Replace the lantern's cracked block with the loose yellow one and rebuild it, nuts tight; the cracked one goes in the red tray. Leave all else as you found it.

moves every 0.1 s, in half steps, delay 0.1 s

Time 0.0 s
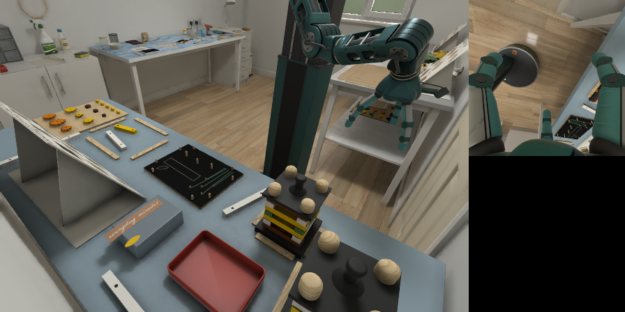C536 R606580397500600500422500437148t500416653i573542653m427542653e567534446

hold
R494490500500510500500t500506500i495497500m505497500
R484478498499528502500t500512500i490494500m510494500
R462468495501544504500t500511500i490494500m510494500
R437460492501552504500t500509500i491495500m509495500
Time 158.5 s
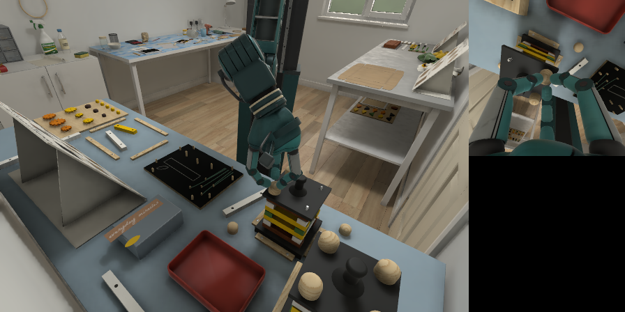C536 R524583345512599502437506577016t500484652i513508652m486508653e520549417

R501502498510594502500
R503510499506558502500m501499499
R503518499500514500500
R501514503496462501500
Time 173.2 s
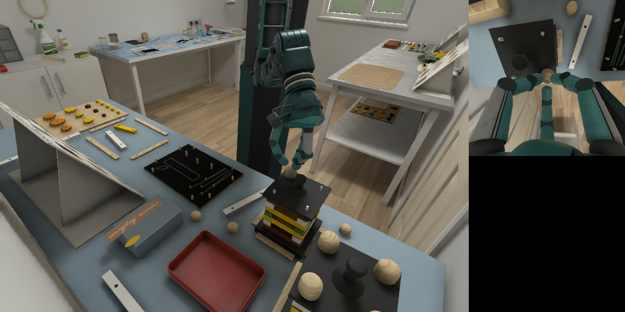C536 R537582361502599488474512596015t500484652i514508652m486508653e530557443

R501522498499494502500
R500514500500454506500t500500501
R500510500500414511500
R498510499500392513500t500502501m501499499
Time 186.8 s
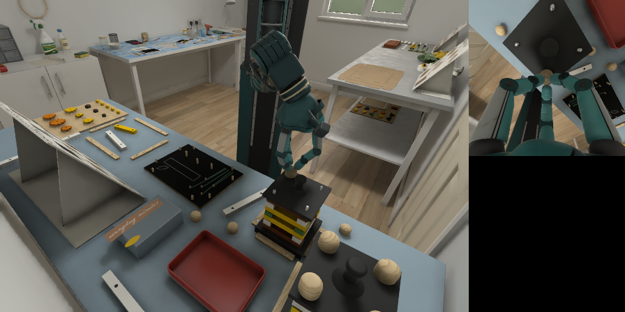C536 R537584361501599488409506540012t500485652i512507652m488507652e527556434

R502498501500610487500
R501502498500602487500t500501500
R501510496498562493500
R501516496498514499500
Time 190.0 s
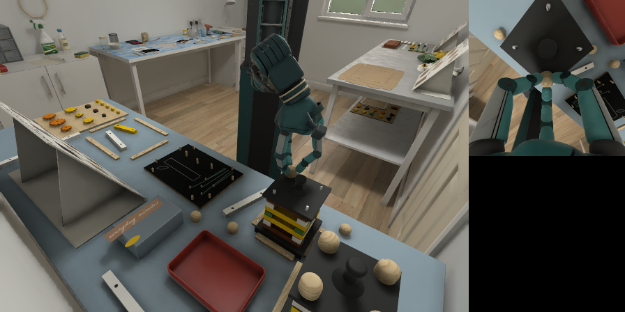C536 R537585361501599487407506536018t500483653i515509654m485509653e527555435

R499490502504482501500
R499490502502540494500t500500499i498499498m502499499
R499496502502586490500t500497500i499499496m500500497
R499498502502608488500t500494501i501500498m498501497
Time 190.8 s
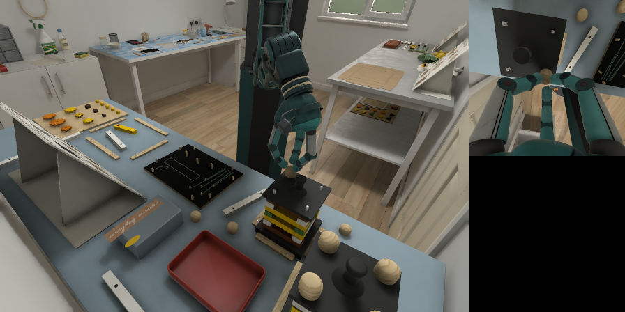C536 R537584361502599489458511590016t500483653i514508652m486508652e529557442

R501516496498516499500
R500514500500458506500
R499510502500412511500t500501500
R500510500500392513500t500503500m501499499
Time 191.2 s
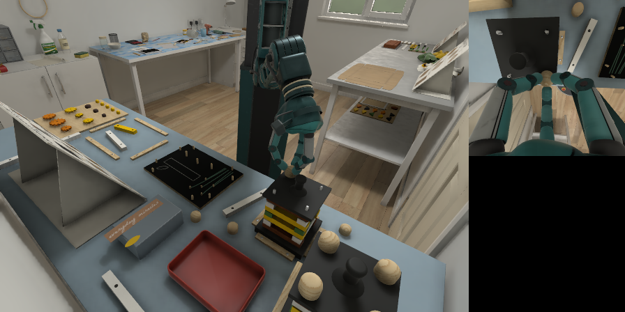C536 R537585361501599488455511589017t500482653i514508653m485508653e529557444

R501508498500386513500t500505499i499499500m502499499
R500508500500386513500t500506498i498499499m503498498
R500506500500394513500t500507498i497498499m505497499
R499498502500432506500t500507497i496498498m506497498
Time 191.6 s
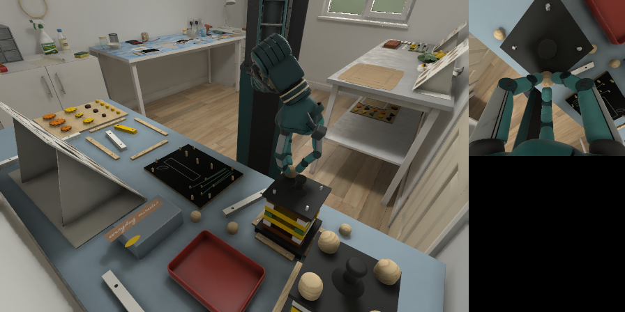C536 R537585361501599487404504528017t500484653i515509653m485509653e527555434

R499490504502480501500
R497490501502540494500t500499499i499499499m502499499
R497494501502586490500t500496500
R499498502502606488500t500494502i501501501m497502501
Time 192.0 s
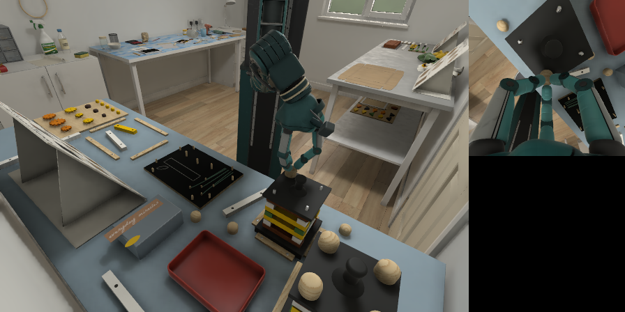C536 R537584361501599488405505531011t500487651i512507652m488507652e526555431

R501500503500610487500t500498501m498501501
R502500501500610487500t500501501
R503500499500602487500
R503508497499564491500t500501500
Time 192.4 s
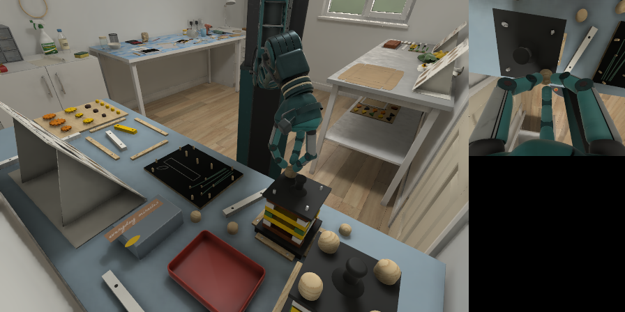C536 R537583361501599489458511590016t500483653i514508653m486508653e529557442

R501518496498516499500
R500516500500458506500
R499510502500412511500m501499500
R500510500500390513500t500502498m502499499
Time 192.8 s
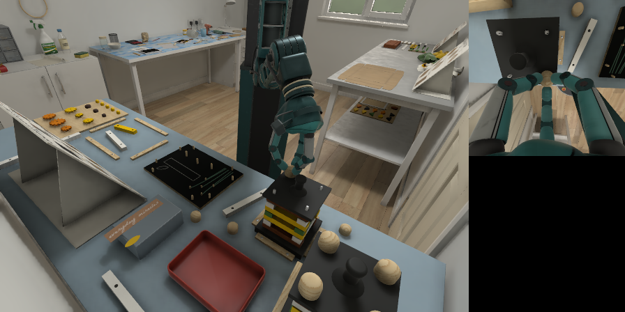C536 R537585361501599488455511589017t500483653i514508653m485509653e529557444

R500508500500386513500t500504498i499499499m503498499
R500508500500386513500t500505498m504498498
R500506500500394513500t500507498i498499499m505497498
R499496502500432506500t500507498i497498499m506496498
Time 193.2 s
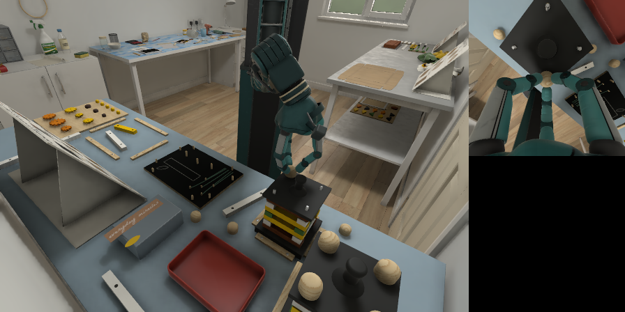C536 R537585361501599487404504528018t500483652i515509652m485509653e527555434

R499488502502480501500
R499490502502540494500t500500501i499499500m501500500
R499496502502586490500t500497502m498501501
R499498502503606486500t500495502m496503502
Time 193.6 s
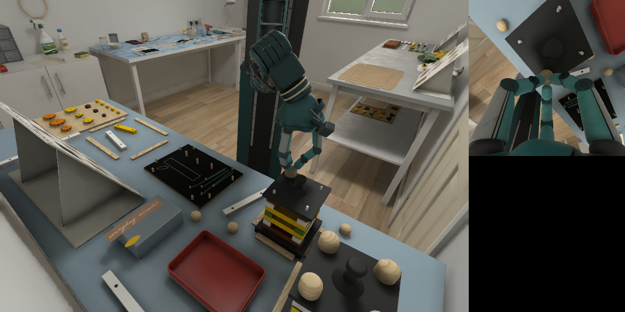C536 R537584361501599488405505531011t500487652i513507652m488507652e527555431

R500498500501610485500m498501500
R502500501500610487500t500498499
R502500501500602489500t500500499
R503500499498564493500
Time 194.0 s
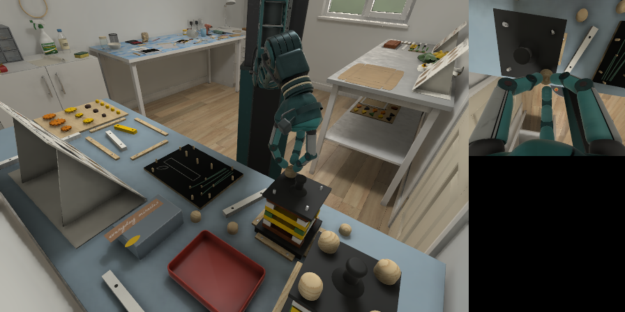C536 R537583361502599489458511590016t500483653i513508652m486508652e529557442

Rt500501500
R500500500t500501500
R498500499500500500500
R500502500
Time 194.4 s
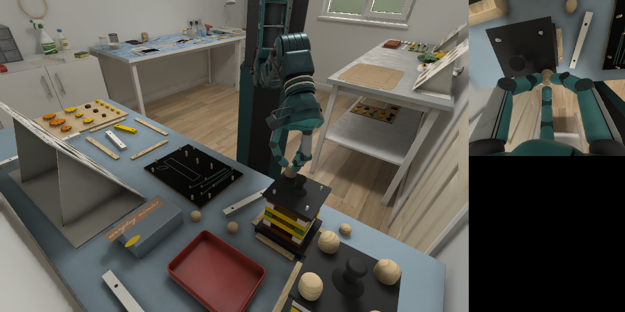C536 R537583361502599488476512596015t500484652i513508652m486508652e530557444

R500510500
R500518500501492503500
R500514500500454506500
R500510500500412511500t500501500m501499501
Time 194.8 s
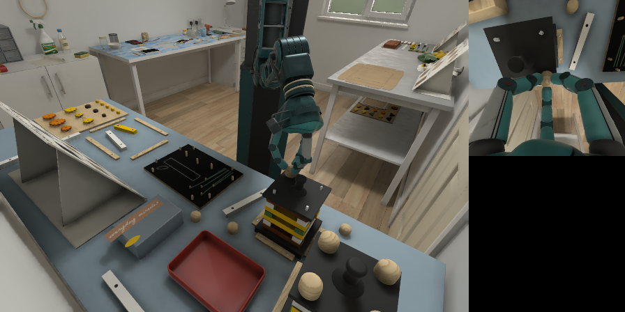C536 R537585361501599488470512595017t500483653i514508652m486508652e530557445

R500508500500392513500t500502500
R500508500500388513500t500504500m503498501
R501508498500388513500t500506499m504498500
R500506500500396511500t500507498i498499499m506497498
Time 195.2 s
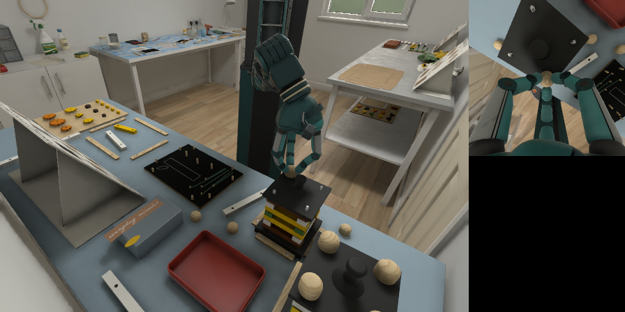C536 R537585361501599487411507545018t500483653i515509653m484509654e528556438

R499496502502434507500t500507497i497498499m508496496
R497490501504482501500
R497490501502540494500
R497494501502586490500t500496500i499500499m498501499
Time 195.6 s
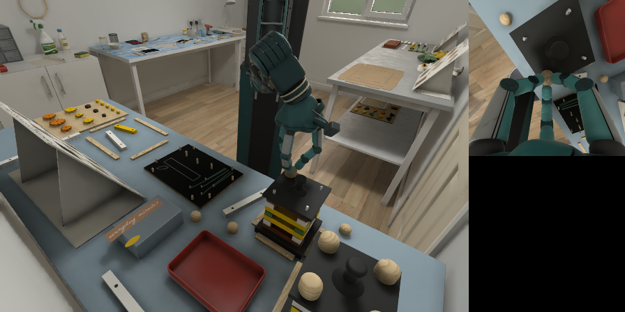C536 R537584361502599488401503514011t500488651i513508652m488507652e526554429

R499498502502606488500t500490502i501500500m496502500
R502500501500610487500t500493502
R503500499500612487500t500499501m498501501
R503502499500604487500t500503500
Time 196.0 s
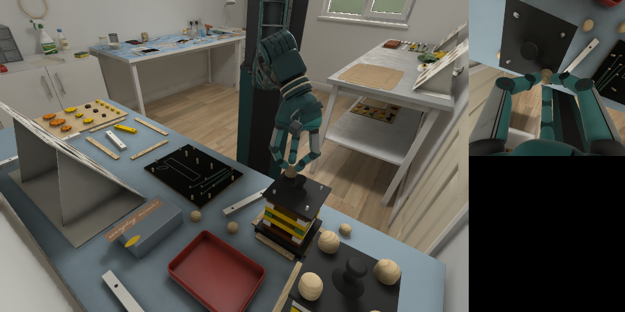C536 R537583361502599489441510580017t500481653i513508652m485508652e528557440

R501508498498564493500
R501516498498514499500m501499500
R500514500500458506500
R499510502500412511500
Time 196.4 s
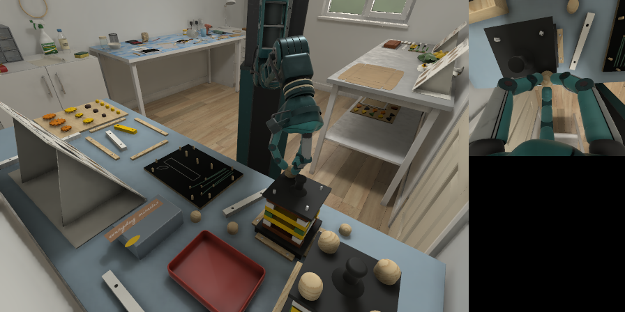C536 R537585361502599488470512595017t500483653i514508652m485508652e530557445

R500508500500392513500t500502499i500500501m503499500
R500508500500388513500t500504498m504498500
R500508500500386513500t500506498
R500506500500392513500t500507498i498499500m505497499
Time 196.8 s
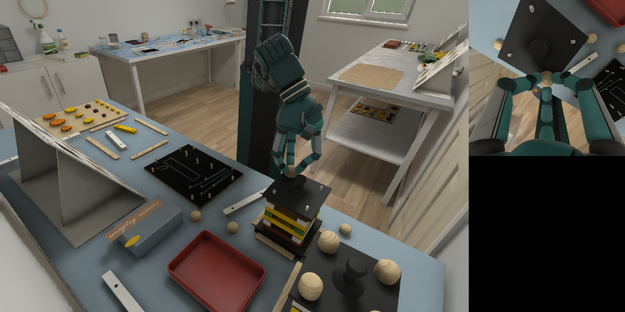C536 R537585361501599488412507546018t500483653i515509653m485509653e528556437

R500496500500432506500t500508498i497498499m506496498
R499488502502480501500
R499490502502540494500t500499500i498499498m502499498
R497496501502586490500t500496500m499500497
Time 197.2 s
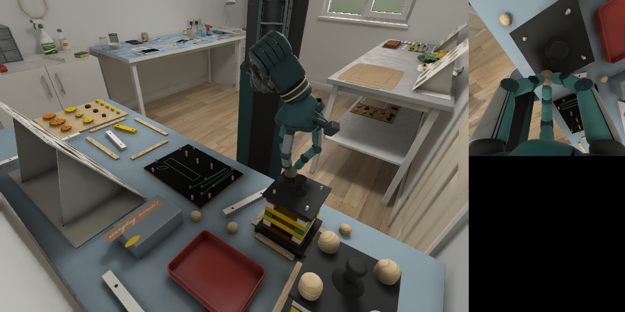C536 R537583361501599488401503514010t500489651i513508653m488507653e526554430

R499498502502606488500m496502498
R501498503500610487500t500498500i501501500m497502500
R502500501500610487500m499501502
R503502499500602487500i501500501
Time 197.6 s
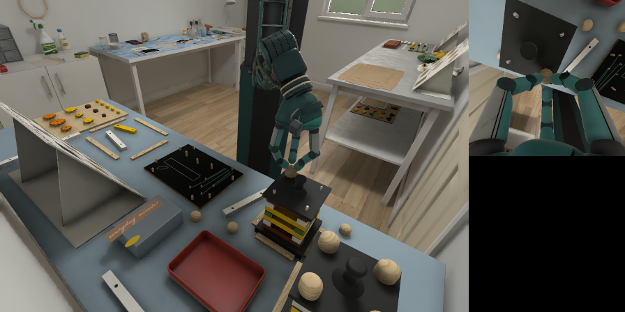C536 R537583361501599489433509573016t500483652i513508652m486508651e528557440

R501510496498564493500t500501501
R501518496498516499500t500501500
R500514500500458506500
R499510502500412511500m501499500
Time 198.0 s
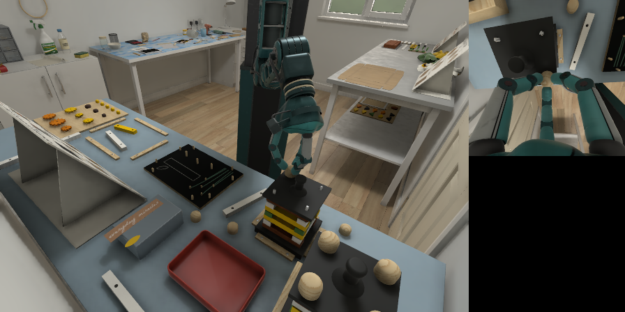C536 R537585361501599488470512595017t500483653i514508653m486508652e530557445

R500508500500392513500t500503499i499499499m502499500
R500508500500386513500t500505498i498499499m503498499
R500508500500386513500t500506498i497498499m504498499
R500504500500392511500t500507498i496498499m505497498
